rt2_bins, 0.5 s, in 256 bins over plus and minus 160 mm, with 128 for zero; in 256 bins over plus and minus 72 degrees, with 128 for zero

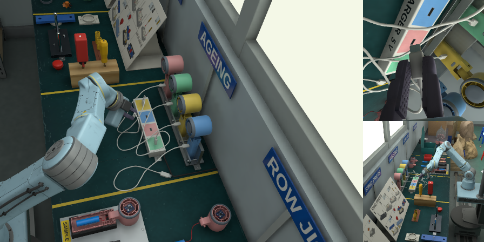R 579 259 110, 67 2 -75, 53 68 50, 15. Base. Camera 365 -483 1033, 31 56 -77, 94 -30 16

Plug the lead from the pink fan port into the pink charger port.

0 150 110 114 83 142 180 255 128 128 128
